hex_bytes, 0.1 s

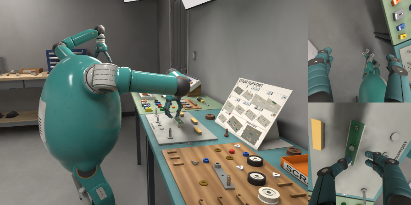R 103 411 1354, 1 100 -3, -88 0 -48, 32, tips 0 -28 146, 12 21 147, -12 21 146. L -377 139 1753, -1 100 2, 94 1 -34, 126, tips 0 75 145, 12 -74 147, -12 -74 147. Base. Camera 469, -1 24 97, 100 2 0

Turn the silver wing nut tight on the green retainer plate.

79B8097FF800800800CA280080D7FA800800800800800800800800800800800800000800800800800800800800800800800800800
